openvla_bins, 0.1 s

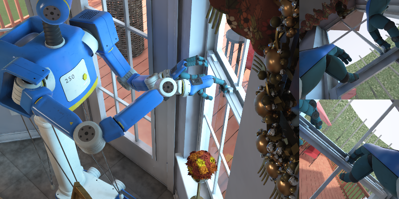R 258 -25 1418, 65 45 60, 74 -57 -37, 44, tips 15 17 124, 17 74 125, 4 77 125. L 221 -122 1515, 100 7 1, -6 72 69, 45, tips 15 -17 124, 21 -77 125, 4 -77 125. Base. Camera 2339, -3 -72 -69

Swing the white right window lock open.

128 129 127 128 128 127 76 128 128 128 129 129 128 128 128 128 128 128 128 128 128 128 120 128 128 128 128 128 128 128 128 128 128 128 128
